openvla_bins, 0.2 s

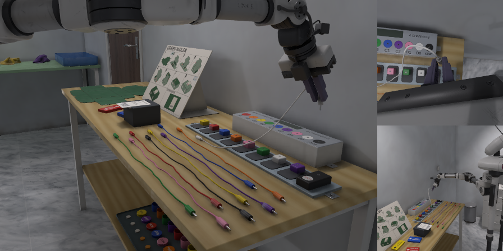R 315 -72 796, 48 75 46, 68 1 -74, 11. Base. Camera 368, 0 -96 -30

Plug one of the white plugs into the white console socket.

132 124 160 151 146 127 0 128 128 128
